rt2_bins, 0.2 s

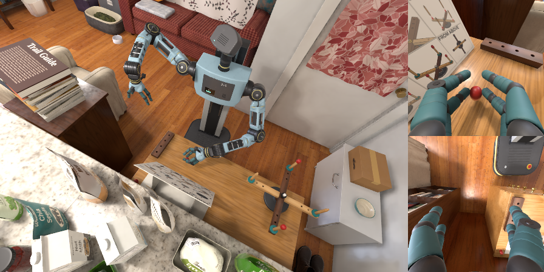R 322 -427 931, 0 0 -100, 0 100 0, 112, tips 19 -66 131, 19 66 131, -19 66 131, -19 -66 131. L 501 -31 751, 31 -77 -56, -93 -37 1, 18, tips 19 17 131, 19 -17 131, -19 -19 132, -19 19 131. Base. Camera 984 130 1831, -53 -9 -84, -35 93 12

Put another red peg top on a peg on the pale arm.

0 128 128 128 128 128 128 0 128 128 128 128 128 128 128 128 128 128 128 128 136 154 145 128 128 128 215 128 128 128 128 128 128 128 128 128 128 127 128 128 128 128
